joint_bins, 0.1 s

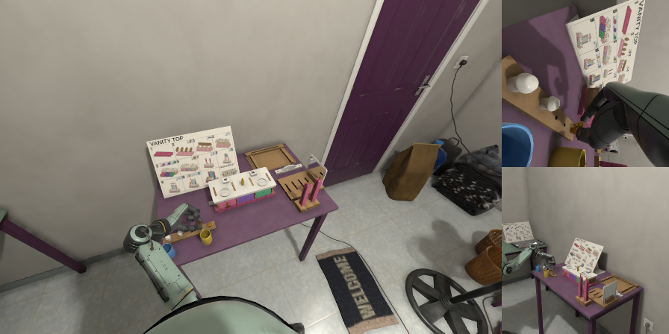R joints -23 13 96 -58 -93 16, 594 4 58, -15 -68 -72, 94 -32 10, 3, tips 20 39 148, 22 71 150, 8 52 84, -14 48 74. Torso joints 580. Base. Head -23 43. Camera 106 -32 805, 67 -29 -69, -40 -92 0

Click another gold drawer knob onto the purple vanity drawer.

132 124 135 128 132 136 0 128 128 128 128 128 128 128 128 127 128 129 127 128 128 128 128 128 128
